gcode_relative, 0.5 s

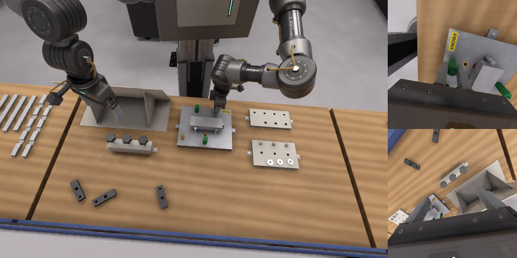R 431 -360 333, 0 0 -100, -56 -83 0, 110. L 279 59 65, 0 0 -100, 98 -18 0, 21. Base. Camera 811 -139 857, -47 8 -88, 11 99 3

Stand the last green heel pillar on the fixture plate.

T1 G91 G1 X5.3 Y2.9 Z-6.0 A0.0 B0.0 C-4.0 S70.0
T2 G91 G1 X0.3 Y-0.2 Z-5.0 A0.0 B0.0 C0.0 S34.1
